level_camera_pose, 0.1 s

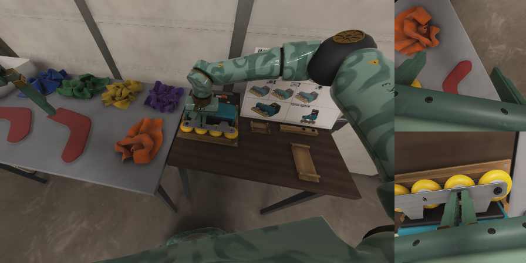R 17 435 373, 1 100 1, -100 1 10, 6. L -366 208 183, 0 100 0, -81 0 -59, 110. Base. Camera 1316, 0 80 61, 100 0 0
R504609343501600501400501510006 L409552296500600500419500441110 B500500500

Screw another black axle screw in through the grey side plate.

R504609343501600501408501539000
